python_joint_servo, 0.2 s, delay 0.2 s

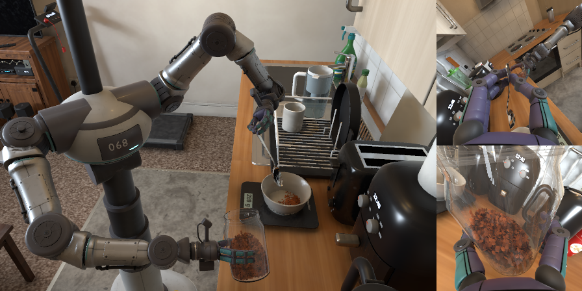R joints 61 13 102 69 -3 -5 -56, 472 93 128, 53 84 -7, 74 -43 51, 80, tips 0 -47 96, 8 44 97, -8 44 97. L joints 150 20 -44 111 -100 100 86, 322 259 284, 53 -84 -8, -71 -39 -58, 0, tips 0 5 95, 8 -5 96, -8 -3 97. Torso joints 423. Camera 761 -213 698, -63 51 -59, 63 78 0
right.servo_j([1.068, 0.233, 1.783, 1.198, -0.051, -0.079, -0.983])
right.gripper.move(0.080)
right.move_thumb(0.000, -0.047, 0.096)
right.move_index(0.008, 0.044, 0.097)
right.move_middle(-0.008, 0.044, 0.097)
left.servo_j([2.619, 0.347, -0.761, 1.939, -1.752, 1.746, 1.498])
left.gripper.move(0.000)
left.move_thumb(0.000, 0.005, 0.095)
left.move_index(0.008, -0.005, 0.096)
left.move_middle(-0.008, -0.003, 0.097)
torso.move(0.423)

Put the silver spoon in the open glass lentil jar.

right.servo_j([0.999, 0.223, 1.803, 1.235, 0.053, 0.028, -0.867])
right.gripper.move(0.065)
right.move_thumb(0.000, -0.006, 0.096)
right.move_index(0.008, 0.011, 0.097)
right.move_middle(-0.008, 0.010, 0.096)
left.servo_j([2.621, 0.267, -0.665, 1.940, -1.722, 1.733, 1.544])
left.move_thumb(0.000, -0.010, 0.087)
left.move_index(0.008, 0.011, 0.086)
left.move_middle(-0.008, 0.009, 0.091)
